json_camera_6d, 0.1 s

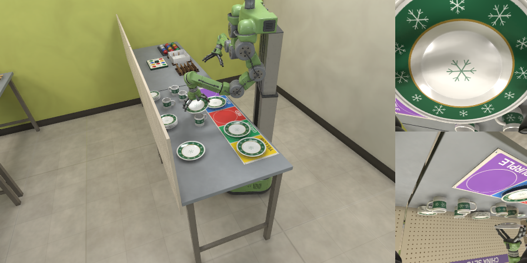R 135 -617 2331, -36 93 6, 78 34 -53, 126, tips 18 -101 127, 18 102 128, -18 102 128, -18 -102 129. L -9 -191 1836, 14 62 77, -92 37 -14, 126, tips 18 92 134, 18 -91 136, -18 -92 135, -18 91 135. Base. Camera 1919, -7 -79 -61
{"right": {"position": [0.135, -0.617, 2.331], "rotation": [0.514, 0.147, 0.845, 0.776, 0.340, -0.531], "gripper": 0.126, "thumb": [0.018, -0.101, 0.127], "index": [0.018, 0.102, 0.128], "middle": [-0.018, 0.102, 0.128], "ring": [-0.018, -0.102, 0.129]}, "left": {"position": [-0.009, -0.191, 1.836], "rotation": [0.369, 0.689, -0.623, -0.919, 0.369, -0.137], "gripper": 0.126, "thumb": [0.018, 0.092, 0.134], "index": [0.018, -0.091, 0.136], "middle": [-0.018, -0.092, 0.135], "ring": [-0.018, 0.091, 0.135]}, "base": [0.000, 0.000, 0.000]}

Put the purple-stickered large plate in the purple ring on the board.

{"right": {"position": [0.135, -0.617, 2.331], "rotation": [0.513, 0.147, 0.846, 0.776, 0.341, -0.530], "gripper": 0.126, "thumb": [0.018, -0.101, 0.127], "index": [0.018, 0.102, 0.129], "middle": [-0.018, 0.102, 0.129], "ring": [-0.018, -0.102, 0.129]}, "left": {"position": [0.001, -0.222, 1.880], "rotation": [0.359, 0.682, -0.638, -0.924, 0.354, -0.142], "gripper": 0.126, "thumb": [0.017, 0.083, 0.139], "index": [0.019, -0.077, 0.143], "middle": [-0.017, -0.079, 0.142], "ring": [-0.017, 0.078, 0.142]}, "base": [0.000, 0.000, 0.000]}
